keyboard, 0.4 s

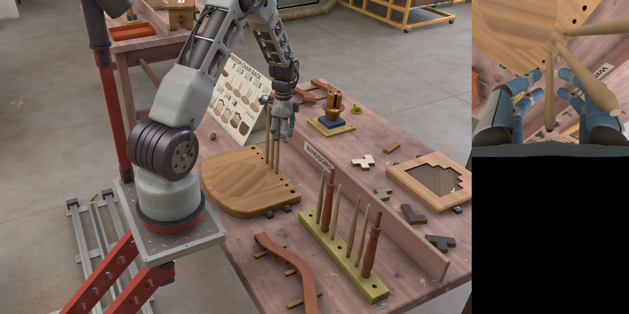R 150 799 1271, 3 100 -1, 43 0 90, 25, tips 18 -21 146, 18 20 147, -18 20 146, -18 -19 147. Base. Camera 1012, -1 57 82, 100 2 0

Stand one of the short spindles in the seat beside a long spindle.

> d2 r82 s2 x1
